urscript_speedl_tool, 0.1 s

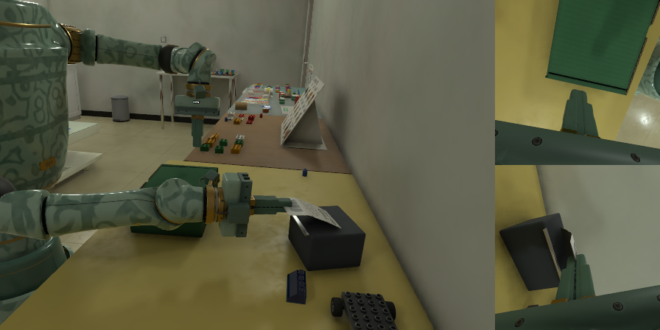R 84 284 582, 98 6 19, 5 -100 2, 0. L -123 251 873, -1 99 -13, -100 0 6, 0. Base. Camera 1176, 2 33 94, 100 -5 0

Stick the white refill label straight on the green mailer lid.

speedl(in_tool([0.012, 0.047, -0.027, 0.00, 0.00, 0.00]), a=5) # right
rq_move(255) # right
speedl(in_tool([0.000, 0.000, 0.000, 0.00, 0.00, 0.00]), a=5) # left
rq_move(255) # left
set_base([0.000, 0.000, 0.00])
